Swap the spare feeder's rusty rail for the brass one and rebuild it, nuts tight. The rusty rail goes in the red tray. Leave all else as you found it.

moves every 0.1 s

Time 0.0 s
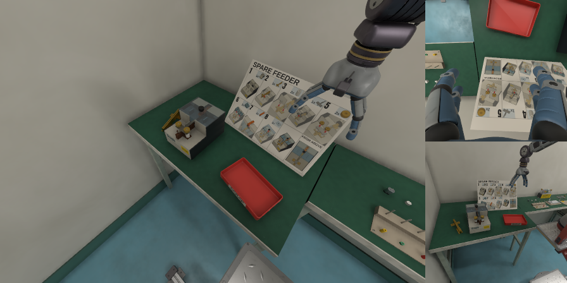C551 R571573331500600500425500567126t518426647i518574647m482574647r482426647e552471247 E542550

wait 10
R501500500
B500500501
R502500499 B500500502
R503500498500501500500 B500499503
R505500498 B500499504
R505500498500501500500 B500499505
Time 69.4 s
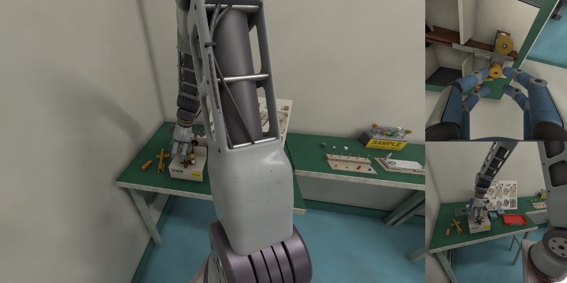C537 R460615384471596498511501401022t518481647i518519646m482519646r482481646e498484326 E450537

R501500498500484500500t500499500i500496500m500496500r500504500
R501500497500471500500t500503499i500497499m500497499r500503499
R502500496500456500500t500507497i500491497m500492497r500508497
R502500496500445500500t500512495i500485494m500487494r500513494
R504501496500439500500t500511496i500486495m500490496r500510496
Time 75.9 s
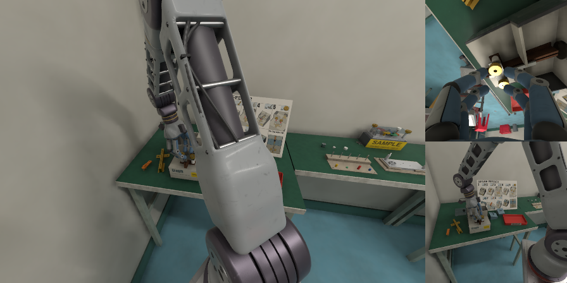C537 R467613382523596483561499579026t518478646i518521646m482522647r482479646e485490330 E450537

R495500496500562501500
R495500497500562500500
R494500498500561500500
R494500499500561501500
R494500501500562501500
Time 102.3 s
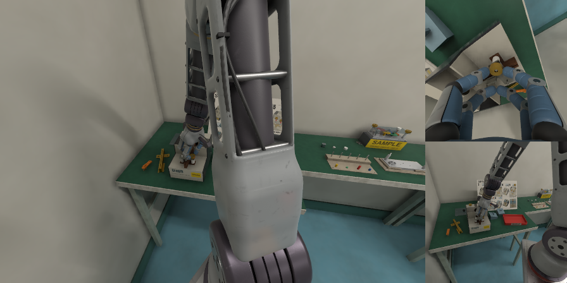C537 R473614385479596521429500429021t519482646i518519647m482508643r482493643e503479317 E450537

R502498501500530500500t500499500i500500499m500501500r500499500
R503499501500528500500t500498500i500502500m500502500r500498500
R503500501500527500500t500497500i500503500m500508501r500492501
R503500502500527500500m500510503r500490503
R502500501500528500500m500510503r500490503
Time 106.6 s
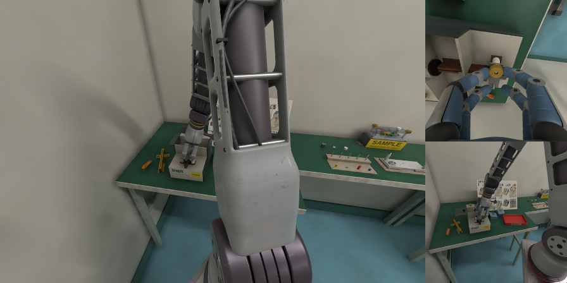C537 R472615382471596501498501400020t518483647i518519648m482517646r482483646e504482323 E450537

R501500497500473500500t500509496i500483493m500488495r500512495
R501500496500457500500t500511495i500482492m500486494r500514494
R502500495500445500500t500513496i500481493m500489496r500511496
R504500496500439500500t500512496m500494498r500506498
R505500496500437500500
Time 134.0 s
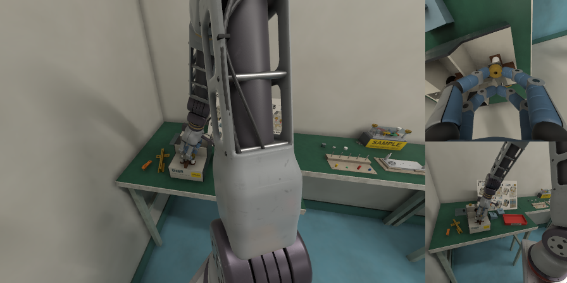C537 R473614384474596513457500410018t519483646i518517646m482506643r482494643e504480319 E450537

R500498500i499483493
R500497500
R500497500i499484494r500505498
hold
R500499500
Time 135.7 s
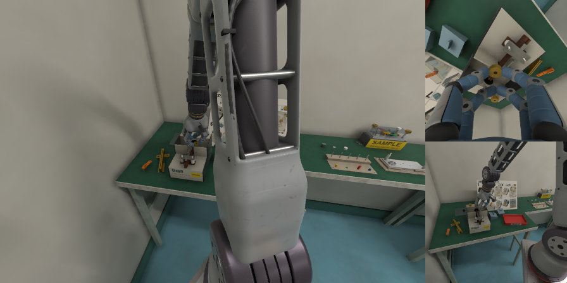C537 R479604395488596527408500460018t519482646i518516646m482506643r482494643e504478314 E450537

R511497524500538499500i499483493m500495497
R512498525500540500500i499484494m500496498r500505498
R512499527500542500500
R513500528500545500500
R514502530500550500500t500510496i499485494r500504498
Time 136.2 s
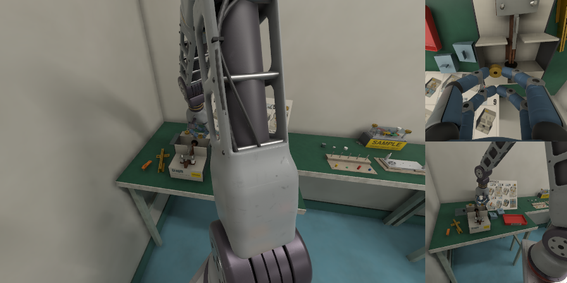C537 R486604409509596527405500530018t519482646i518516646m482507643r482494643e501482323 E450537

R514505530500552500500i499485494m500496498
R512509526501550499500i499485494
R508511519501541499500i499485494
R504511510501526500500
R501510503500513500500
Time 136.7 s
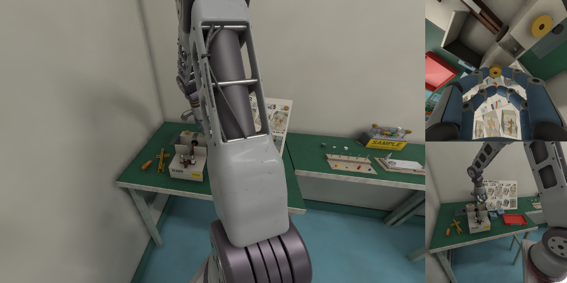C537 R491608419525596514451500587018t519482646i518516646m482507643r482494643e497492337 E450537

R500508500
R500506500
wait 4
Rt500511496i499484494m500495498r500505498
hold
hold
Rt500507498i500490497m500497499r500503499
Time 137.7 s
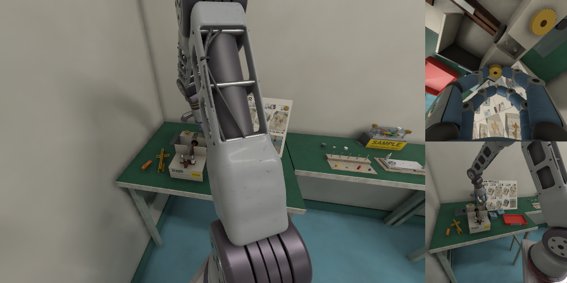C537 R491610419526596513454500589020t519481647i518517647m482507643r482494644e496493339 E450537

Rt500501500i500498500m500499500r500501500
Rt500499500i500501500m500501500r500499500
hold
R500500500t500499500m500501500r500499500
R500498500500500501500i500501500m500501500r500499500
R500492500t500496500i500504500m500504500r500496500
R500485500500502500500t500494500i500506500m500511502r500489502
R497483497500508500500t500496499i500504499m500512502r500487502
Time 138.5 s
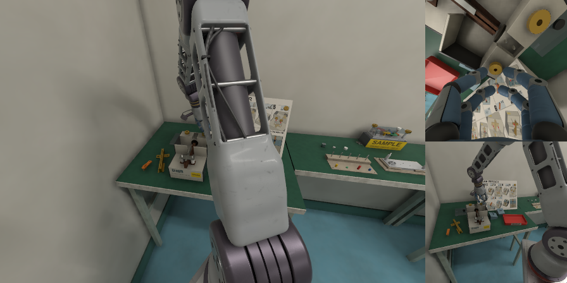C537 R491607419525596513455500589028t519477647i518521647m482512644r482489644e497492338 E450537

R494485492500518500500t500499499m500510502r500489502
R490489484500533501500t500502500
R485493476499546501500m500503501r500496501
R482497470499553501500i500500501m500502501
R480501467500555501500
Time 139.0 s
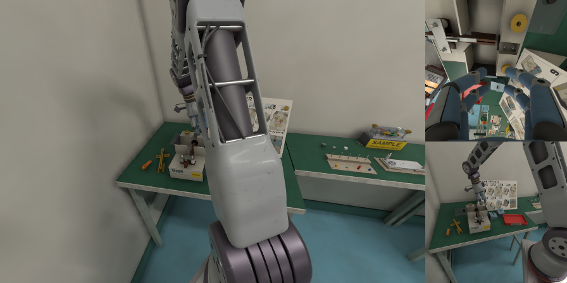C537 R486602411527596499505500600030t519477647i518523646m482522646r482478646e494492336 E450537

R480503466501556501500
R480506465501557502500
R481508465501557502500
R482510467501556501500
R484512471501554501500
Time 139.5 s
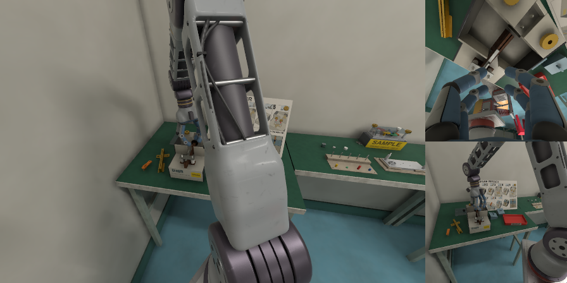C537 R475605392510597479591500541030t519477647i518523647m482523647r482477646e494489333 E450537

R486514475501551501500
R492512484501539501500
R496510492500525500500
R499506497500512500500
hold
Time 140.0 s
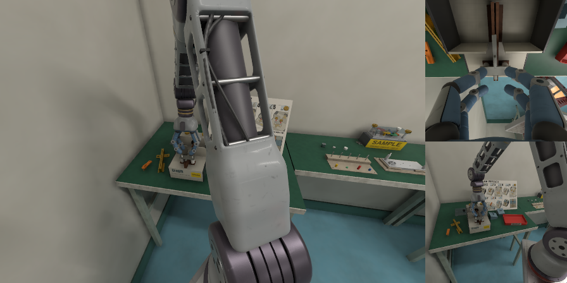C537 R470611384496597478599500483030t519477647i518523647m482523647r482477646e496488331 E450537

hold
hold
R500500500500500500500
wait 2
R500506501t499504500i500496500m500497500r500503500
R500512501t499505500i500494500m500495500r500504500
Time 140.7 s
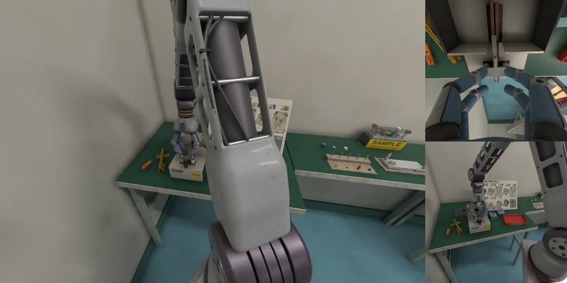C537 R470612384496598478598500483026t518479647i518521647m482522647r482478646e496488331 E450537

R500515501t500505500i500494500r500504500
R500512500t500505500i500494500m500495500r500504500
R500507500t500505500i500494499m500495500r500504500
Rt500505500i500494499m500495500r500504500
Rt500505500i500494500m500495500r500504500
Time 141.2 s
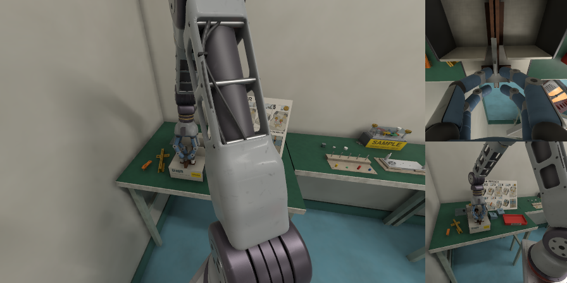C537 R470617384496597478598500483009t518487647i518512646m482514647r482484646e495490334 E450537

Rt500505500m500495500r500504500
Rt500505500i500495500m500495500r500504500
Rt500505500i500495500m500495500r500505500
Rt500500499i500499500m500495500r500505500
Rt500500499m500495500r500505500
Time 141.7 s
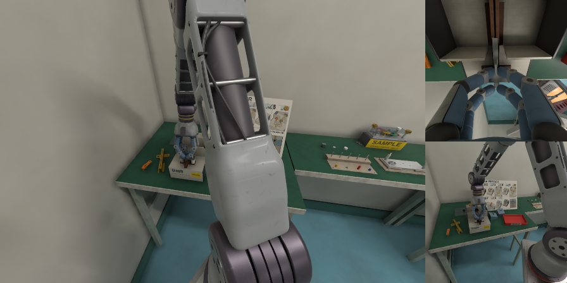C537 R470616384496598478598500483002t518491647i518509647m482507647r482491647e495490334 E450537

Rr500505500
Rr500505500
Rt500506498i500489496m500491496r500508496
Rt500512495i500480491m500482490r500516491
Rt500517491i500475486m500475485r500523486
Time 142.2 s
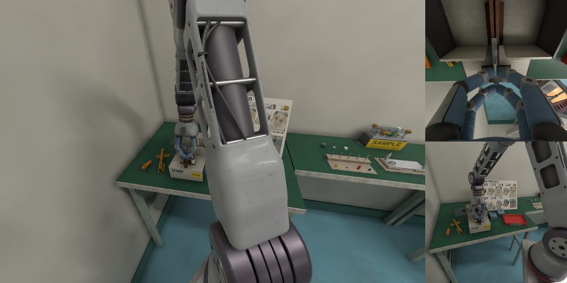C537 R470617384496598478598500483000t518492646i518507647m482505647r482494646e495490334 E450537

Rr500522487
R500499500t500517491i500476486r500522487
R500493500
R500486500
R503478501500498500500
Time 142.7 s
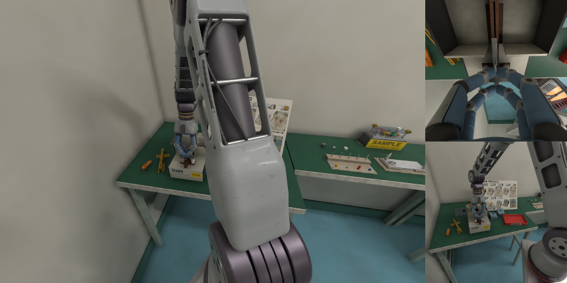C537 R470613384496598478598500483000t518492646i518507646m482504646r482494646e495489332 E450537

R509474502500496500500
R526476503500489500500
R544483506500483500500
R559493508500479500500
R565501509500478500500
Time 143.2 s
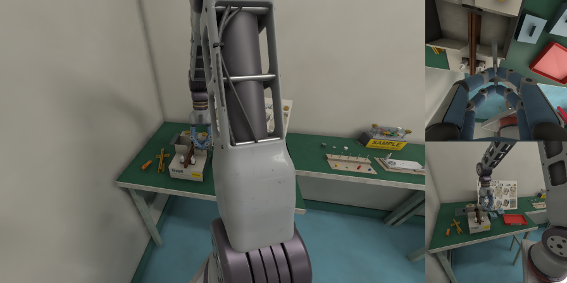C537 R490605387501598478600501508000t518492646i518507646m482504646r482494646e503485328 E450537

R567508509500478500500
R567512508500479499500
R567516508500479499500
R566518509500479499500
R565521509500479500500
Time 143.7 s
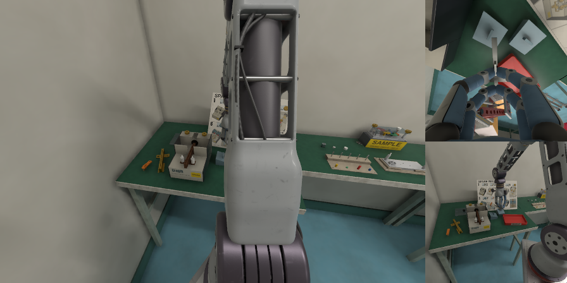C537 R525612391509598480590501544000t518493646i518507646m482504646r482494646e515487333 E450537

R564523509501479500500
R563527508501479499500
R562529508501479499500
R560533508501479499500
R557536508501479499500
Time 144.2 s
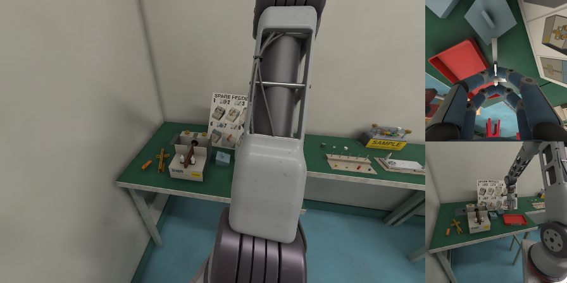C537 R557626395515598485568500573000t518493646i518507646m482504646r482494646e530494341 E450537

R545538507500480499500
R532537504500483500500
R517530503501489500500
R507520501501494500500
R500511501
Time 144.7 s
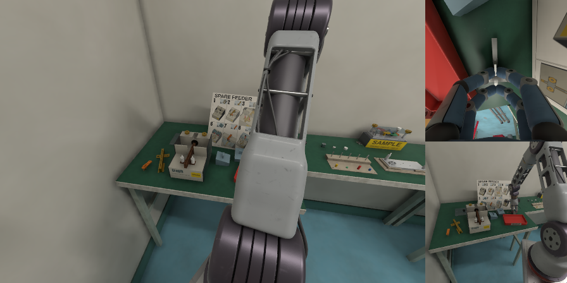C537 R569641397518598489551500586000t518493646i518507646m482504646r482494646e539504349 E450537

R500506500
R500503500
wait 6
R500500500
hold
hold
Ri500477487
R500500500
hold
Rm500477486r500521487
Rm500478486r500520487
Rt500512494i500483492m500485491r500514492
R500501500t500504498i500495498m500497498r500503498
R500502500t500499500i500501500m500504501r500498501
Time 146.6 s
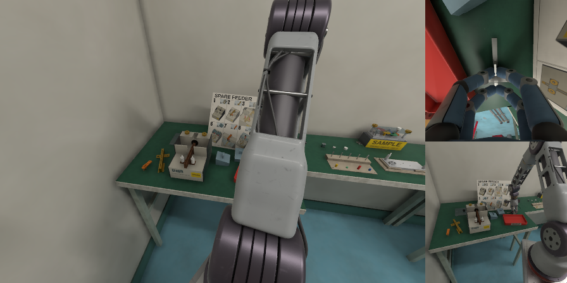C537 R569642397518598489550500586000t518492646i518507647m482505645r482493645e540505350 E450537

Rm500504501r500497501
Rt500499500m500503500r500497500
Ri500500499m500502500
Rt500497500i500503500m500503500r500497500
R500500500t500492500i500509500m500509501r500493501
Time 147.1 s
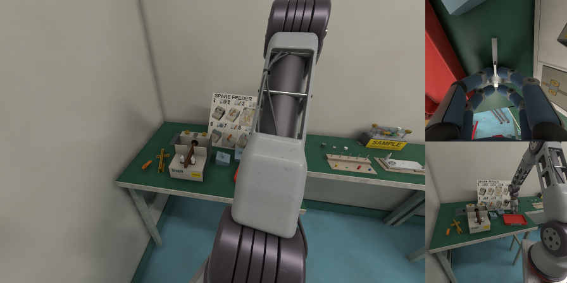C537 R569642397518598489551500586005t518488646i518510646m482510646r482489646e540505350 E450537

R500497500t500489500i500512500m500511500r500490501
R500491500t500489500i500513500m500513500r500488501
R499484500t500489500i500512500m500512500r500488500
R496475499t500494500
R490467499501498501500i500504500
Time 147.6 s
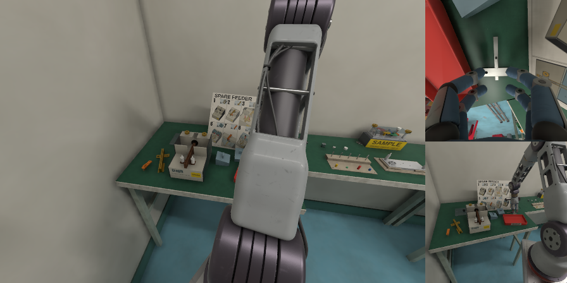C537 R568634397518598490550500586037t518473646i518526646m482526647r482474646e538501347 E450537

R474461497501495502500m500501500r500499500
R458460494501492503500
R445464493501491503500
R440470492501491503500
R436477492501491503500
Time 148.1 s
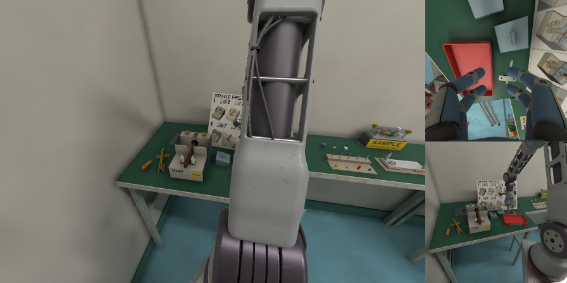C537 R543616394515599495537499593038t518473646i518527646m482527647r482473646e525488333 E450537

R435481491501491504500
R433484491501491504500
R433486491500491504500
R432489491500491504500
R432491492500491504500
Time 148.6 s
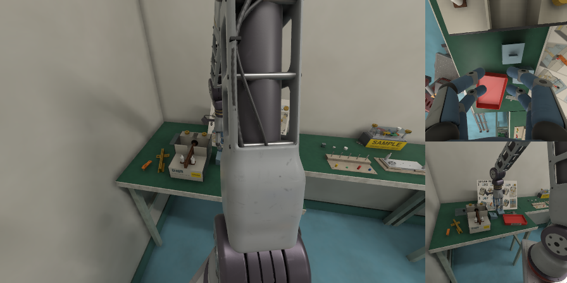C537 R509609390510599498522500598038t518473646i518527646m482527647r482473646e511482323 E450537

R431493492501490504500
R431496492500490504500
R431499491500490505500
R433502492500490505500
R437506493500490505500
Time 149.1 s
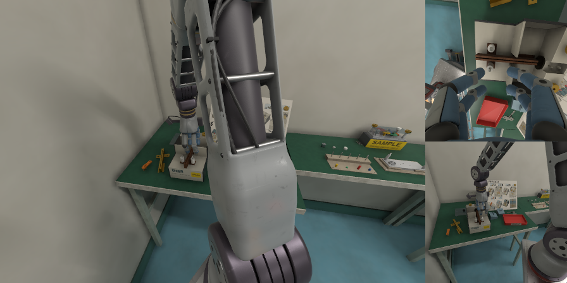C537 R474608385504600500504499600038t518473646i518527646m482527647r482473646e498481320 E450537

R445511494500490504500
R463513496500492504500
R479513498500494503500
R492508500
R497504500
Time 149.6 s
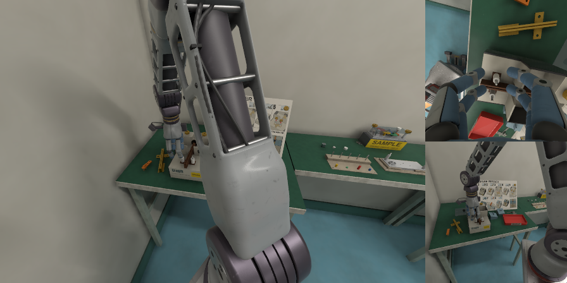C537 R460613384500600500493500600038t518473646i518527646m482527647r482473646e491484323 E450537

hold
hold
hold
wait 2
R501506500t500502500i500498500m500498500r500502500
R501512500500500501500t500505500i500495500m500494500r500505500
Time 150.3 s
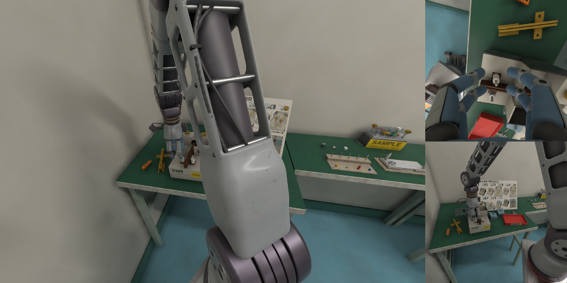C537 R460614384500600500493500600036t518474646i518526646m482526647r482474646e490485323 E450537

R501516500t500508500i500492500m500491500r500508500
R500516500t500510500i500490500m500489500r500510500
R500515500t500505500i500495500m500499500r500505500
R500511500t500504499i500494498m500494498r500506498
R500505500t500501500i500499500m500498500r500501500
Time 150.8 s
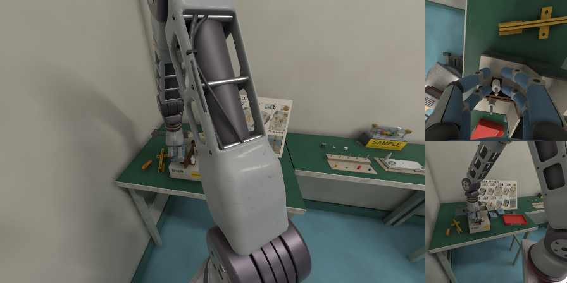C537 R460621384499600500494500600015t518484646i518516646m482516646r482484646e489488328 E450537

R500502500t500504500i500496500m500496500r500504500
Rt500503501m500497501
Rt500501500i500499500m500498500r500501500
Rt500502498i500495498m500493497r500506498
Rt500506497i500491496m500489495r500510496
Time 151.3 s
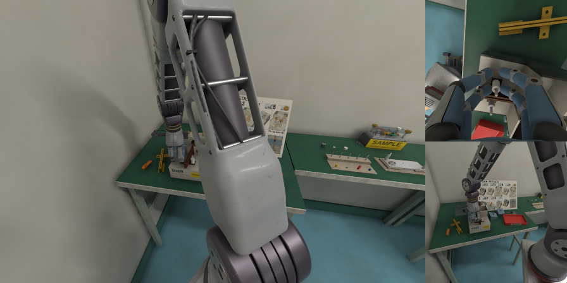C537 R460621384499600501494499600007t518488645i518512645m482513646r482486646e489488328 E450537

Rt500506497i500490496m500488495r500512495
hold
Ri500497499
Rt500499501i500502501m500493498r500507498
Rt500496502i500506502m500497499r500502499
Rt500497501i500504501m500495498r500504498
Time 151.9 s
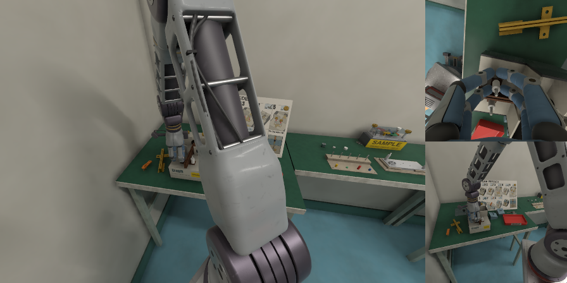C537 R460621384499600500494499600003t518490645i518509644m482514646r482486646e489488328 E450537

R500499500t500502499i500497499m500490496r500509496
R500493500t500504498i500494497m500488495r500511495
R500486500r500511496
R500480500i500497499
R500476500
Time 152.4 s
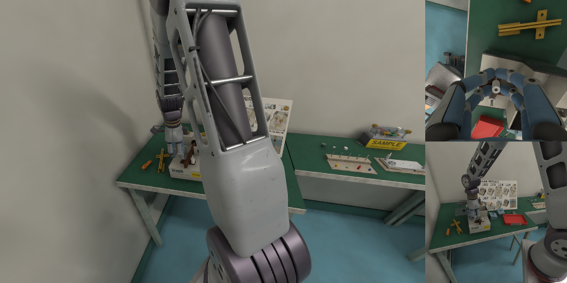C537 R460615384499600501493499600000t518492644i518506642m482513646r482487645e490486325 E450537

R499474502t500496502i500506503m500498499r500502500
R496474508499501500500
R488478523499505500500t500498501i500503501m500495498r500505498
R480482540500508500500t500503498i500496498m500490496r500510496
R473491553500510500500t500505498i500493497m500488496r500512496
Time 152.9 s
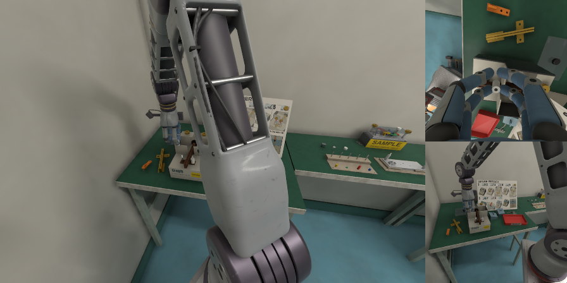C537 R454604395499600500501500600001t518491644i518508644m482513646r482486646e490485325 E450537

R470499557500511500500r500511496
R473511552500511500500m500489496
R479520541500509500500t500499500i500502500m500493497r500507497
R488534524500506500500t500495502i500506502m500498499r500502499
R495545510501503500500
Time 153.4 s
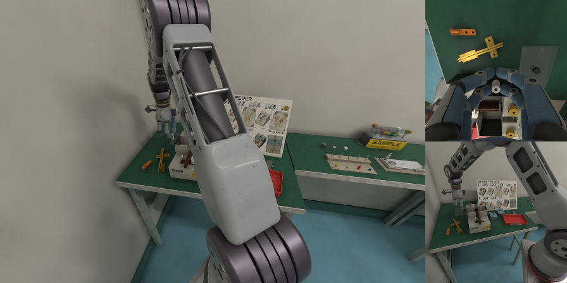C537 R444611415499600499516501599001t518491644i518508643m482513646r482486646e481501343 E450537

R499553502t500501500i500499500m500493497r500507497
R500555500t500505497i500493497m500488495r500512495
R500546499t500505498
R500535499r500511496
R500523500i500498499m500489496
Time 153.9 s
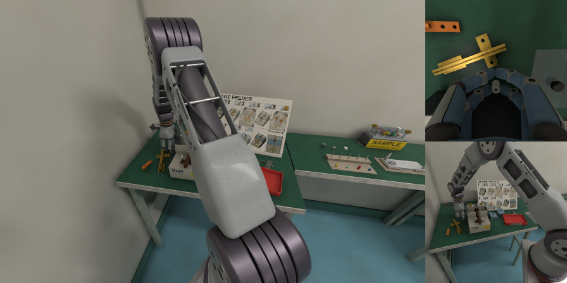C537 R444637416499600500517500599000t518492644i518506642m482513645r482487645e477512351 E450537

R500516500t500496502i500506503m500498500r500502500
R500509500
R500506500t500498500i500503501m500495498r500504498
R500503500t500503498i500495498m500490496r500510496
Rt500505498i500493497m500488495r500512495
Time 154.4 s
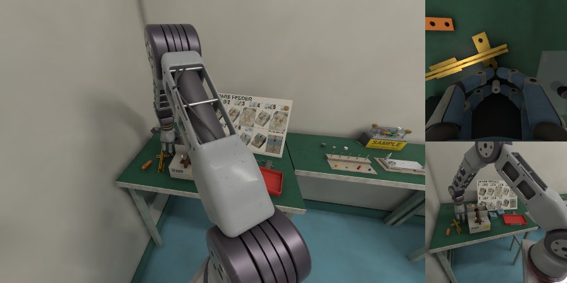C537 R444641416499600500517500599001t518491644i518507644m482513646r482486645e476515353 E450537

Rr500511496
hold
Rt500498501i500502501m500493498r500507498
Rt500495501i500506502m500498499r500502499
Rt500497501i500504501m500496499r500504499
Rt500502499i500497498m500490496r500509496
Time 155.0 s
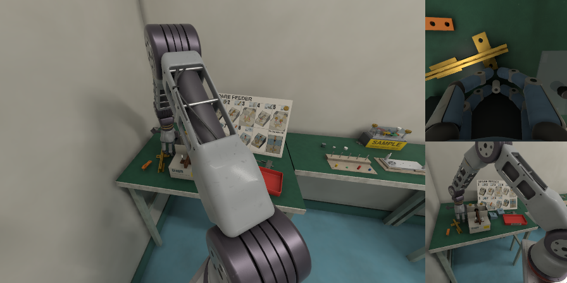C537 R444641416499600500517500599005t518489645i518510644m482513646r482486646e476515353 E450537

Rt500505498i500493497m500488495r500511495
Ri500494498r500511496
Ri500497499
Rt500501500m500489496
Rt500497501i500504501m500495498r500505498
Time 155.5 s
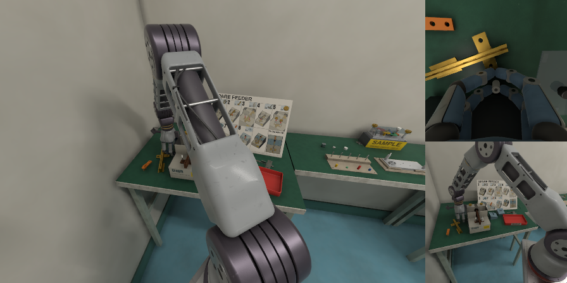C537 R444641416499600500517500599000t518492644i518505643m482513645r482486645e476515353 E450537

Rt500488502i500514503m500506500r500495500
Rt500483503i500520504m500513501r500488501
Rt500486502i500517503m500514501r500487501
R500499500500500501500t500492501m500510501
R500498500m500504500
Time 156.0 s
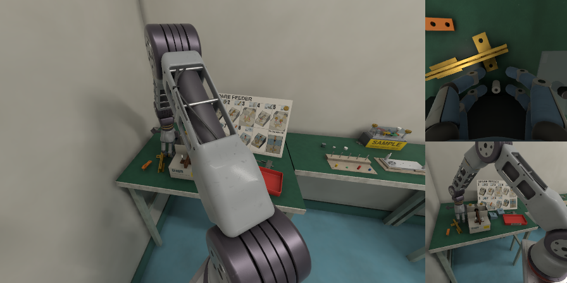C537 R444640416498600500517500599036t518474647i518526646m482526646r482474646e476515353 E450537

R500492500m500501500r500499500
R500485500
R500476500
R500468500
R500455500
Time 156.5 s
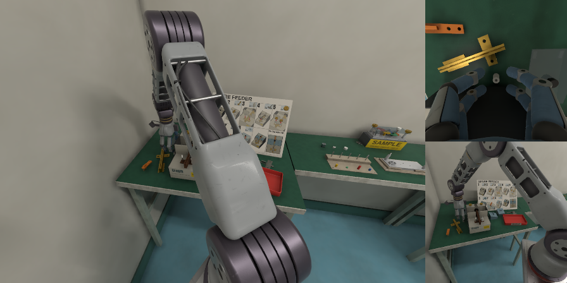C537 R444629416498600500517500599037t518473647i518526647m482527646r482473646e478510350 E450537

R500446500
R501449499
R504460496500501500500
R515472486500503499500
R527479475499506499500
